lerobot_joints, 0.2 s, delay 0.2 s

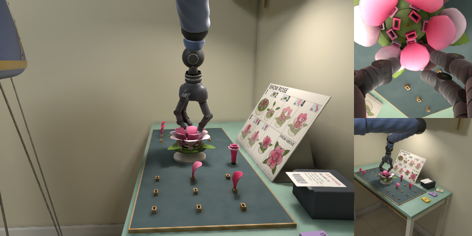R joints 92 31 -117 101 -52 -4 27, 762 -73 927, 8 20 -98, -66 74 10, 36, tips 0 -30 177, 15 34 179, -15 23 177. Torso joints 863. Base. Camera 435 -926 1174, 28 93 -23, 96 -29 -2
{"j1.pos": 91.8, "j2.pos": 30.5, "j3.pos": -116.8, "j4.pos": 100.8, "j5.pos": -52.0, "j6.pos": -3.6, "j7.pos": 27.0, "grip.pos": 24, "thumb_x.pos": 0.0, "thumb_y.pos": -29.5, "thumb_z.pos": 177.0, "index_x.pos": 15.2, "index_y.pos": 34.5, "index_z.pos": 178.7, "middle_x.pos": -15.2, "middle_y.pos": 23.2, "middle_z.pos": 176.9, "t1.pos": 863.1, "forward.pos": 0.0, "left.pos": 0.0, "turn_left.pos": 0.0}

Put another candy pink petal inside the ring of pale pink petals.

{"j1.pos": 91.9, "j2.pos": 30.5, "j3.pos": -116.7, "j4.pos": 100.9, "j5.pos": -52.2, "j6.pos": -3.5, "j7.pos": 27.2, "grip.pos": 29, "thumb_x.pos": 0.0, "thumb_y.pos": -33.5, "thumb_z.pos": 177.0, "index_x.pos": 15.2, "index_y.pos": 36.1, "index_z.pos": 177.7, "middle_x.pos": -15.2, "middle_y.pos": 30.5, "middle_z.pos": 177.9, "t1.pos": 863.1, "forward.pos": 0.0, "left.pos": 0.0, "turn_left.pos": 0.0}
